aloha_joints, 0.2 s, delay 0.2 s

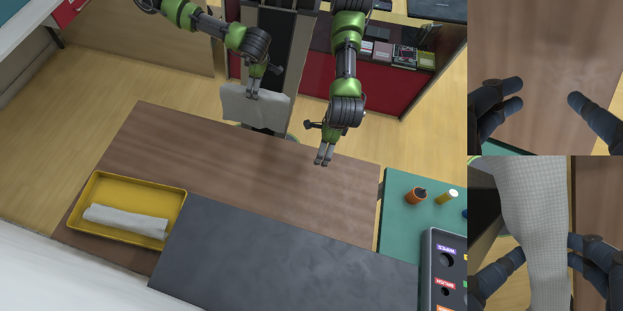R joints -78 -27 112 31 -90 79, 86 -23 126, 16 0 -99, 99 -4 16, 35, tips 0 -26 145, 12 26 147, -12 27 147. L joints 8 -27 109 -3 -105 -8, 270 246 102, 28 0 -96, -96 0 -28, 45, tips 0 32 146, 12 -31 147, -12 -30 147. Torso joints 833. Base. Camera 763 120 902, -45 -16 -88, -29 96 -2
[0.133, -0.470, 1.896, -0.055, -1.841, -0.140, 0.36, 0.000, 0.032, 0.146, 0.012, -0.031, 0.147, -0.012, -0.030, 0.147, -1.366, -0.476, 1.961, 0.535, -1.578, 1.384, 0.28, 0.000, -0.026, 0.145, 0.012, 0.026, 0.147, -0.012, 0.027, 0.147, 0.833, 0.000, 0.000, 0.000]

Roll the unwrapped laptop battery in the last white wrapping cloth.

[0.133, -0.470, 1.896, -0.055, -1.840, -0.140, 0.36, 0.000, 0.031, 0.146, 0.012, -0.031, 0.147, -0.012, -0.030, 0.147, -1.307, -0.451, 1.874, 0.545, -1.564, 1.304, 0.16, 0.000, -0.009, 0.140, 0.012, 0.012, 0.143, -0.012, 0.012, 0.143, 0.833, 0.000, 0.000, 0.000]
